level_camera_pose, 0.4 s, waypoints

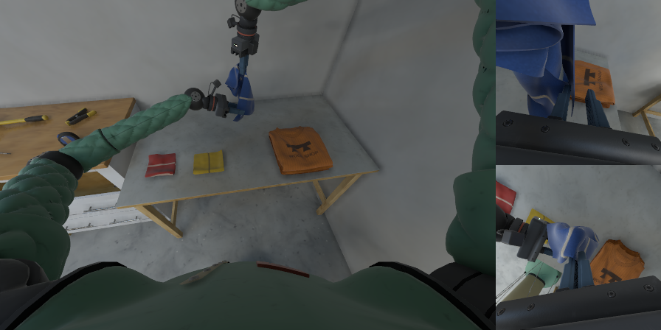R -19 313 720, -11 99 8, 58 0 81, 3. L -31 464 666, 91 37 18, 19 0 -98, 26. Base. Head 0 53. Camera 1554, 0 80 60, 100 0 0
R495578430489599508558500581003 L492616416591537518519500402026 B500500500 E500500

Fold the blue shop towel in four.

R495578430489599509557499582000 L491615416591537518519500402018
